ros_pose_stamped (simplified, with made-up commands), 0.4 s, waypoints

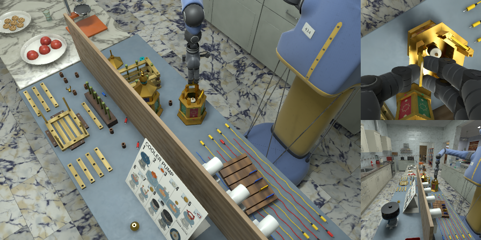R 582 -306 1049, 3 8 -100, 44 89 9, 0, tips 0 -11 176, 15 11 178, -15 10 178. Base. Camera 1185 537 2202, -30 -47 -83, -85 53 0
pose: {position: {x: 0.5819, y: -0.3060, z: 1.0488}, orientation: {x: 0.228, y: 0.973, z: 0.043, w: 0.005}}
gripper: {position: 0.0000}
thumb: {thumb_x: 0.0000, thumb_y: -0.0110, thumb_z: 0.1760}
index: {index_x: 0.0152, index_y: 0.0107, index_z: 0.1776}
middle: {middle_x: -0.0152, middle_y: 0.0104, middle_z: 0.1779}
base: {forward: 0.0000, left: 0.0000, turn_left: 0.000}

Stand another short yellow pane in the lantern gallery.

pose: {position: {x: 0.5818, y: -0.3063, z: 1.0223}, orientation: {x: 0.228, y: 0.973, z: 0.043, w: 0.005}}
thumb: {thumb_x: 0.0000, thumb_y: -0.0055, thumb_z: 0.1740}
index: {index_x: 0.0152, index_y: 0.0062, index_z: 0.1756}
middle: {middle_x: -0.0152, middle_y: 0.0059, middle_z: 0.1759}
base: {forward: 0.0000, left: -0.0001, turn_left: -0.001}
